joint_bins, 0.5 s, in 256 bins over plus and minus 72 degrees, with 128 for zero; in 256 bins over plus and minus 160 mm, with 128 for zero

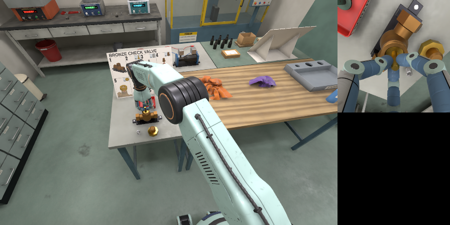R joints -25 57 50 -3 67 -162, 599 280 914, -1 -1 -100, -99 -13 1, 6, tips 0 -10 145, 11 6 146, -9 5 146. Torso joints 288. Camera 47 202 1534, 63 -7 -77, -11 -99 0

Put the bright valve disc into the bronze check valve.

128 128 128 128 128 131 23 128 113 135 148 140 140 108 137 140 128
